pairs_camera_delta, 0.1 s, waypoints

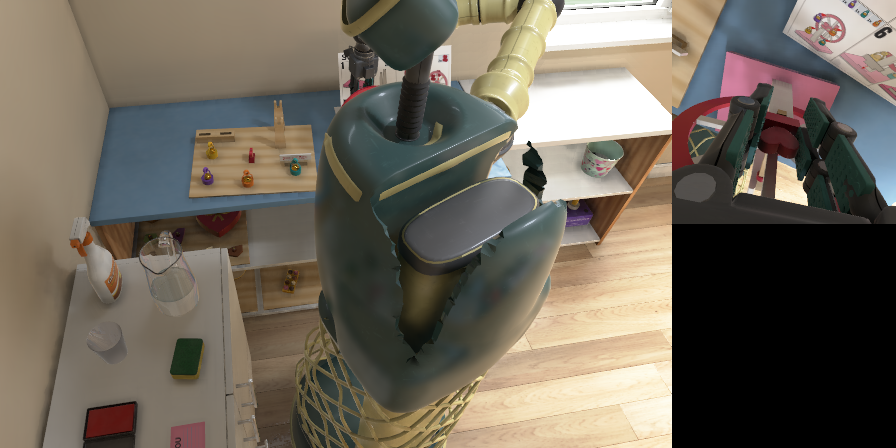R 83 -426 1680, -2 65 76, 92 -29 28, 32. Base. Camera 1230, 3 -65 -76

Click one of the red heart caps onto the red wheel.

position x=+0 y=+2 z=+2 rotation rx=-0.2 ry=+0.2 rz=+0.5 grip=+14 | base forward=+0 left=+0 turn_left=+0.0
